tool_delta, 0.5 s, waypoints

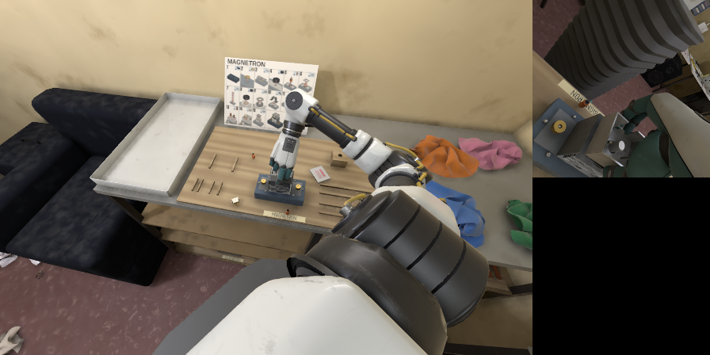R 52 542 421, -21 98 3, -19 -1 -98, 47, tips 14 15 124, 23 76 125, 7 77 124, -10 43 56, -22 42 51. Base. Head -41 53. Camera 676, 0 80 60, 100 0 0

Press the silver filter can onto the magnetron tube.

R498500495500500500485t508558472i498469490m499471489r500499499l500500500 B500500500 E500500
